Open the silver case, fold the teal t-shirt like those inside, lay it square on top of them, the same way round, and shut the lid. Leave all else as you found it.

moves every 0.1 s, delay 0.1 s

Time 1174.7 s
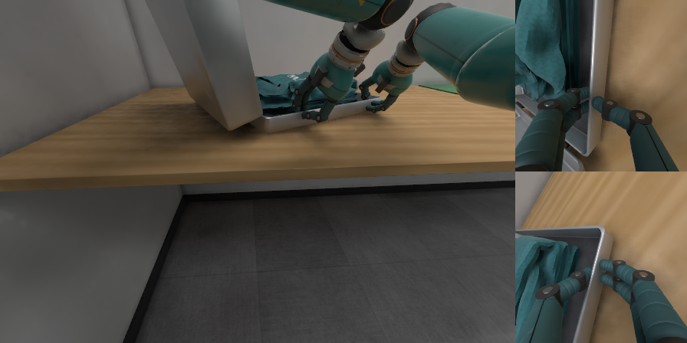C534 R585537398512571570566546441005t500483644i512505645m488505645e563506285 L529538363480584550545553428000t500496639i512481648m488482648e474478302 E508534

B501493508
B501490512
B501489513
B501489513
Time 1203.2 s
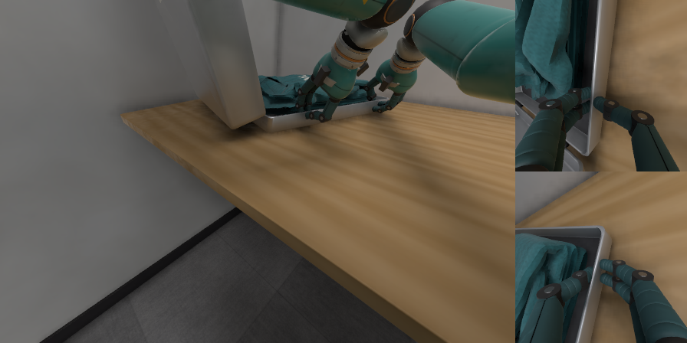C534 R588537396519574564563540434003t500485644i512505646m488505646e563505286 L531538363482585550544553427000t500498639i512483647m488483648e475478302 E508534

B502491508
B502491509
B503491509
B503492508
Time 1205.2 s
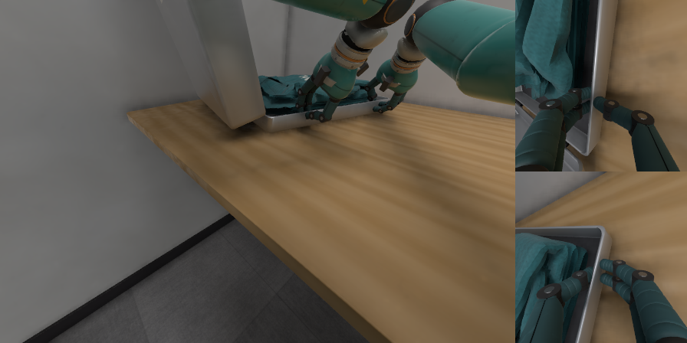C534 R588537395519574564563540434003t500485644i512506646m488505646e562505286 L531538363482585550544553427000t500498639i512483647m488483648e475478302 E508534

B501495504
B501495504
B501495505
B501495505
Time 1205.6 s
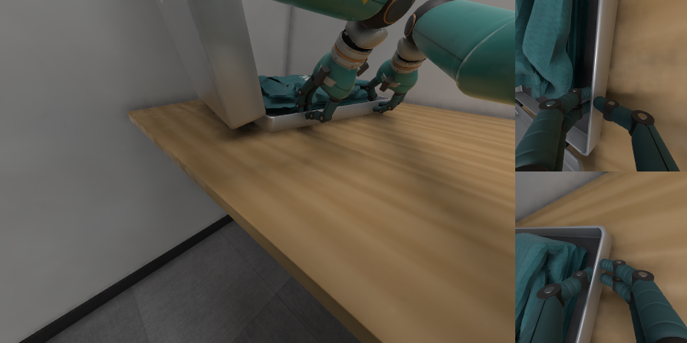C534 R588537395520575564563540434003t500485644i512506646m488505646e562505286 L531538363482585550544553427000t500498639i512483647m488483648e475478302 E508534

B502495505
B502495505
B501494505
B501494505
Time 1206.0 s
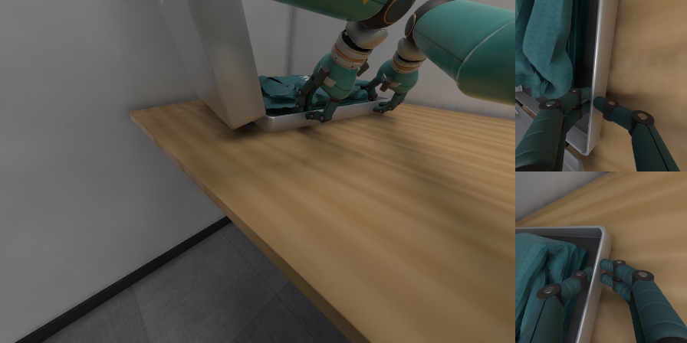C534 R589537395520575564563540434003t500485644i512506646m488505646e562505285 L531538363482585550544553427000t500498639i512483647m488483648e475478302 E508534

B501495505
B502495504
B501495504
B501496504
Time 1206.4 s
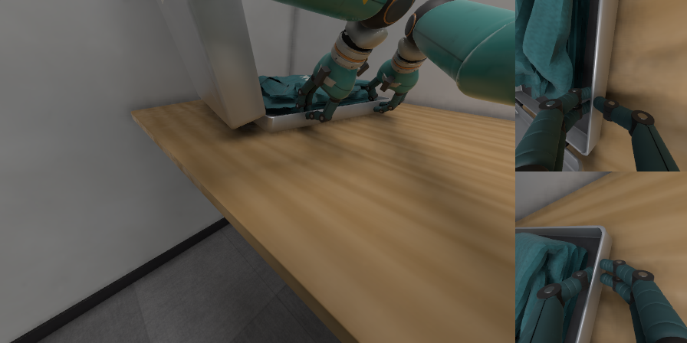C534 R589537395520575564563540433003t500485644i512506646m488505646e562505285 L531538363482585550544553427000t500498639i512483647m488483648e475478302 E508534

B501496504
B501496504
B501496504
B501497503
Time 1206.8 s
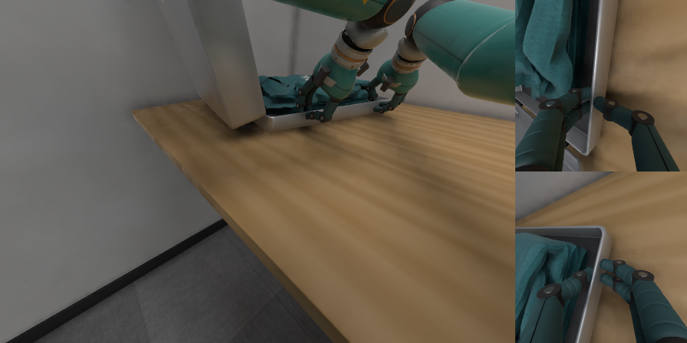C534 R589537395520575564563540433003t500485644i512506646m488505646e562505285 L531538363482585550543553427000t500498639i512483647m488483648e475478302 E508534

B501497502
B501497502
B500498502
B500499502
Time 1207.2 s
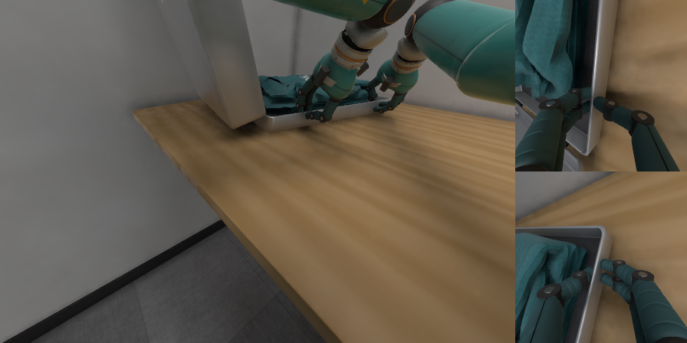C534 R589537395520575564563540434003t500485644i512506646m488505646e562505285 L531538363482585550544553427000t500498639i512483647m488483648e475478302 E508534

B500499501
hold
hold
B501498501
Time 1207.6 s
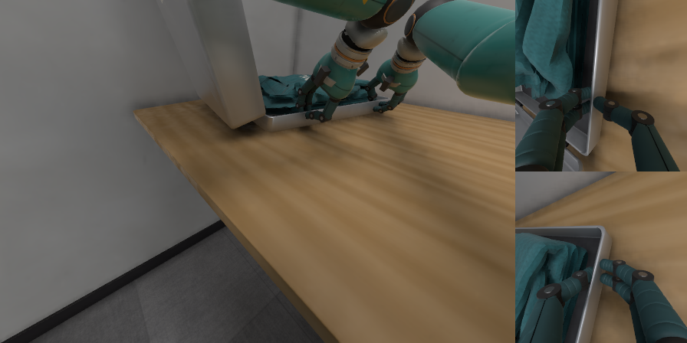C534 R588537395519574564563540434003t500485644i512506646m488505646e562504285 L531538363482585550544553427000t500498639i512483647m488483648e475478302 E508534

B502496503
B502494506
B503492507
B503492507
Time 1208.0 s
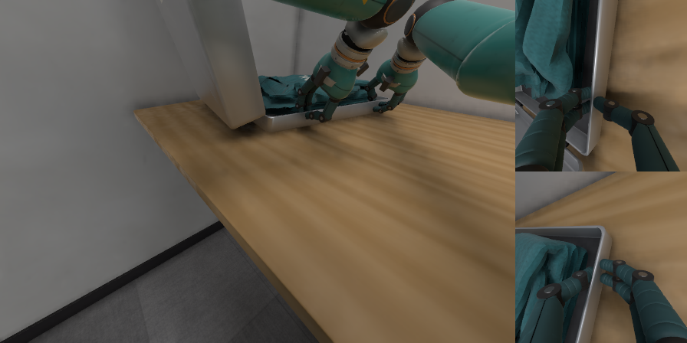C534 R589537395520575564563540434003t500485644i512506646m488505646e563505286 L531538363482585550544553427000t500498639i512483647m488483648e475478302 E508534

B503492507
B502494506
B501497504
hold
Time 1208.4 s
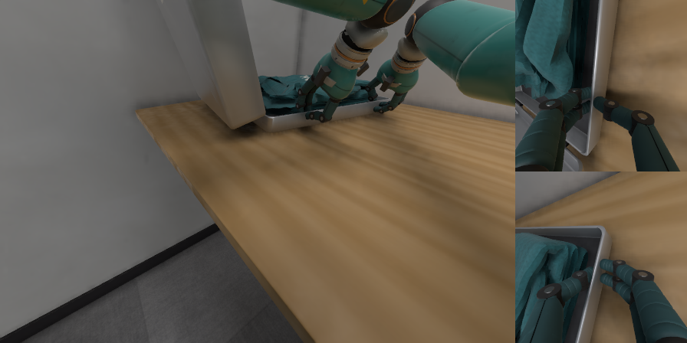C534 R589537395520575564563540434003t500485644i512506646m488505646e562505285 L531538363482585550544553427000t500498639i512483647m488483648e475478302 E508534

B500500500
B500499500
hold
B501499501
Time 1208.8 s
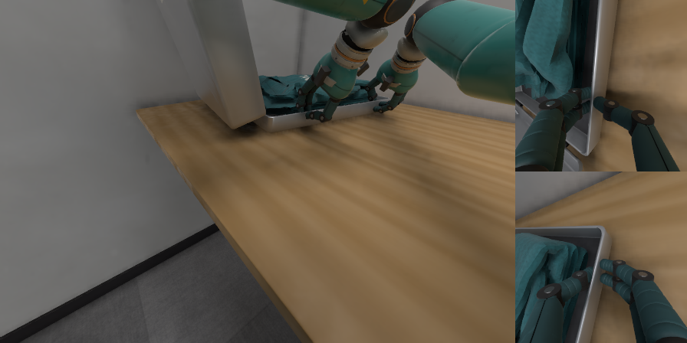C534 R588537395519574564563540434003t500485644i512506646m488505646e562504285 L531538363482585550544553427000t500498639i512483647m488483648e475478302 E508534

B501498502
B501498502
B501497502
B501497502
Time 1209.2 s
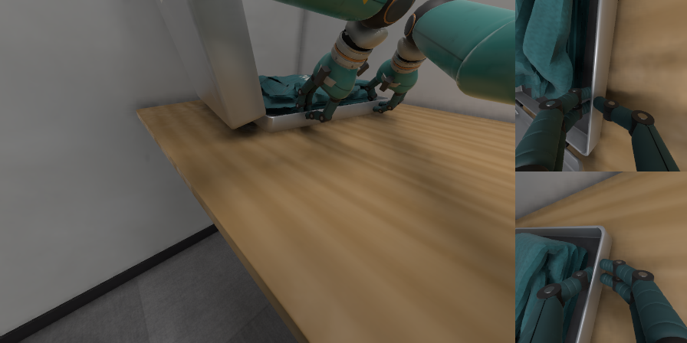C534 R588537395519574564563540434003t500485644i512506646m488505646e562505286 L531538363482585550544553427000t500498639i512483647m488483648e475478302 E508534

B501497503
B501497503
B501497503
B501496503
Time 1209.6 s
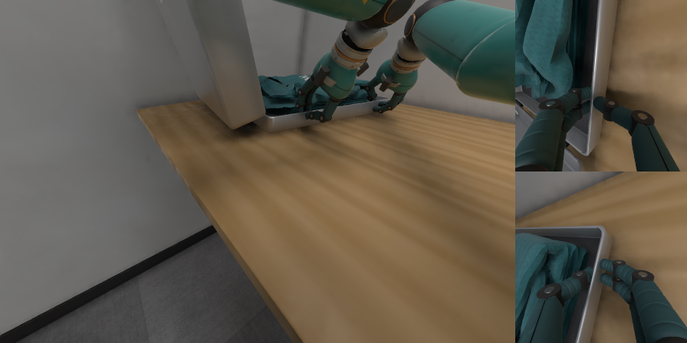C534 R588537395519574564563540434003t500485644i512506646m488505646e562505286 L531538363482585550544553427000t500498639i512483647m488483648e475478302 E508534

B502496504
B502496504
B502496504
B502495504
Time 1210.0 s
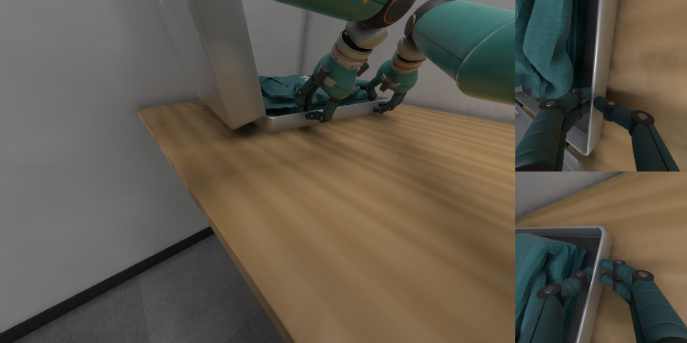C534 R588537395519575564563540434003t500485644i512506646m488505646e562505286 L531538363482585550544553427000t500498639i512483647m488483648e475478302 E508534

B502495505
B502495505
B502495505
B502495504
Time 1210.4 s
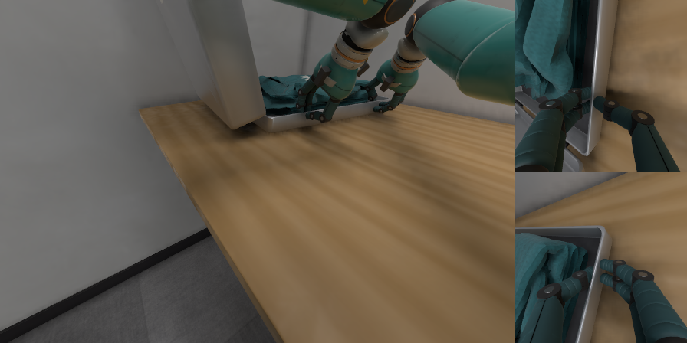C534 R589537395520575564563540434003t500485644i512506646m488505646e562505286 L531538363482585550544552427000t500498639i512483647m488483648e475478302 E508534

B502495504
B501495505
B501495505
B502495505
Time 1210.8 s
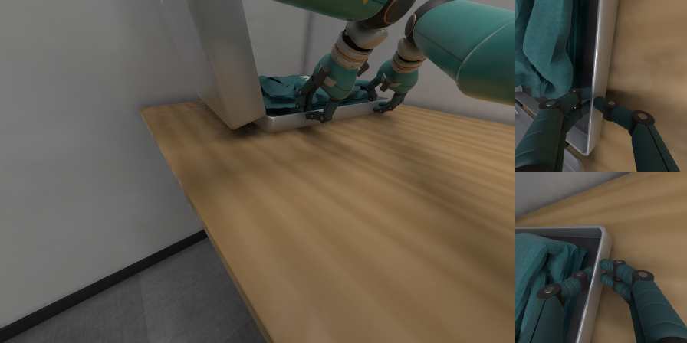C534 R589537395520575564563540434003t500485644i512506646m488505646e562505285 L531538363482585550544553427000t500498639i512483647m488483648e475478302 E508534

Rt500528483m500480489 B502495505
B502495505
B502495504
B502495504
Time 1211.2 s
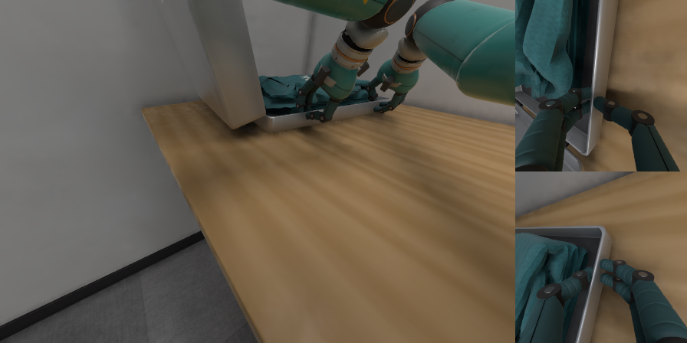C534 R589537395520575564563540433003t500485644i512506646m488505646e562505286 L531538363482585550544553427000t500498639i512483647m488483648e475478302 E508534

B502495504
B502495504
B501496504
B501496504
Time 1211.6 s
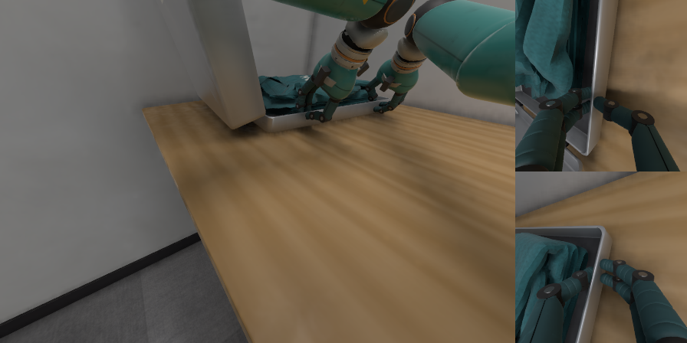C534 R589537395520575564563540434003t500485644i512506646m488505646e562505285 L531538363482585550544553427000t500498639i512483647m488483648e475478302 E508534

B501496504
B502496503
B502497503
B501497503
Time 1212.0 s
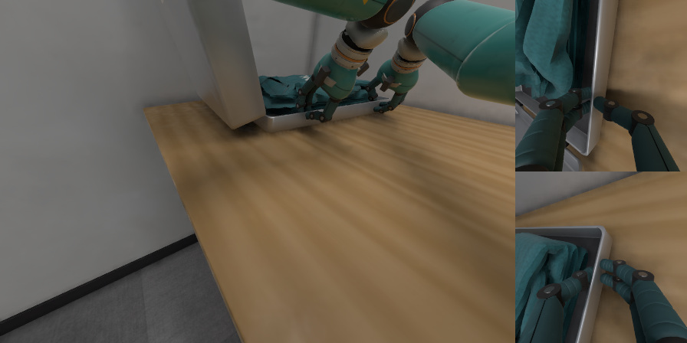C534 R589537395520575564563540434003t500485644i512506646m488505646e562505286 L531538363482585550544553427000t500498639i512483647m488483648e475478302 E508534

B501497503
hold
B501498502
hold
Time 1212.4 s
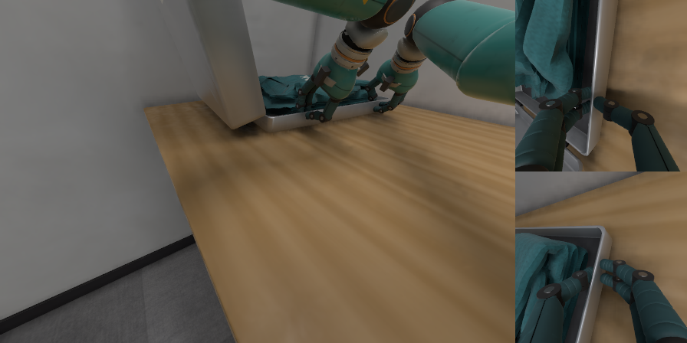C534 R588537395520575564563540434003t500485644i512506646m488505646e562505286 L531538363482585550544553427000t500498639i512483647m488483648e475478302 E508534

B500498501
hold
B500499501
hold
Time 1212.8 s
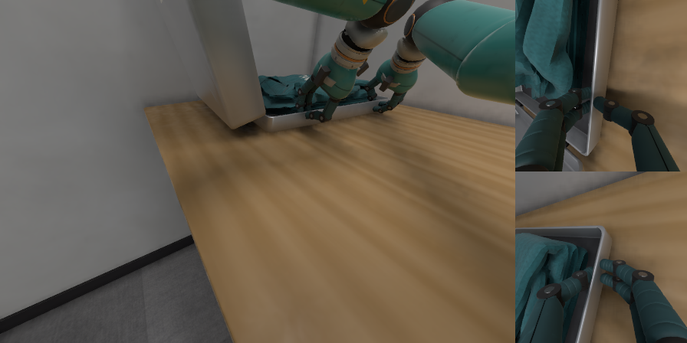C534 R588537396519574564563540434003t500485644i512506646m488505646e562504286 L531538363482585550544553427000t500498639i512483647m488483648e475478302 E508534

hold
hold
hold
hold
R500500500500500500500 L500500500
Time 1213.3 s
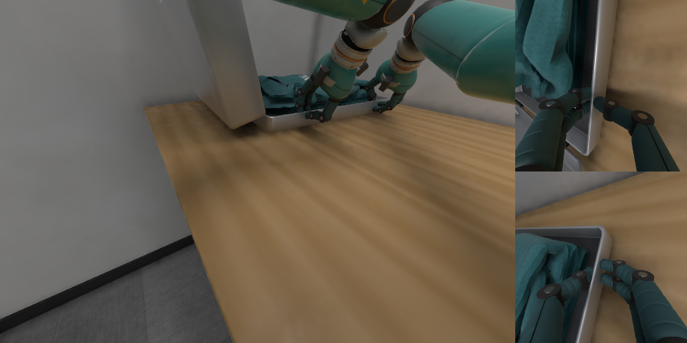C534 R588537396519574564563540434003t500485644i512506646m488505646e562504286 L531538363481585550544553427000t500498639i512483647m488483648e475478302 E508534

R499500501
R499500502501498500500 L500500500500499500500
R499500503
R498500504501497501500 L500500501500498500500
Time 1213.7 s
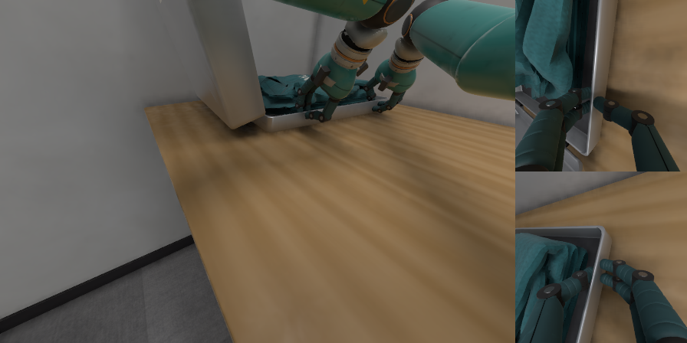C534 R588537396520575563564539434003t500485644i512506646m488505646e562503286 L531538363481585550544553427000t500498639i512483647m488483648e475478302 E508534

R498500505
R497500506501497501500 L500500501500498500500
R496500506 L500500500500498500500
R496500507502496501500 L499500500500498500500
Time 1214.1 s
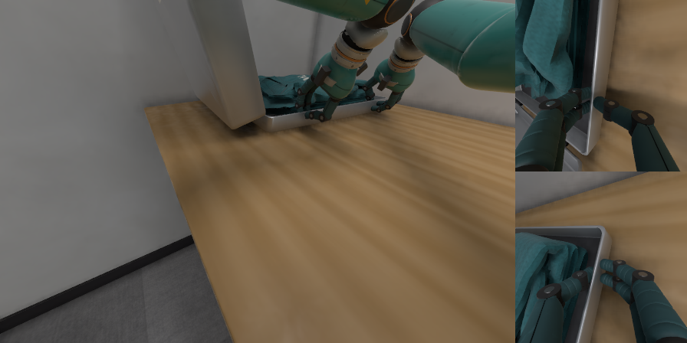C534 R588537397519575563565539434003t500485644i512506646m488505646e563501287 L531538364480585549546552428000t500498639i512483647m488483648e477478301 E508534

R495500508 L499500500500498500500
R494500508501496501500 L499500500500497500500
R494500509501496501500 L499500500500497500500
R493501510502495501500 L499500500500497500500
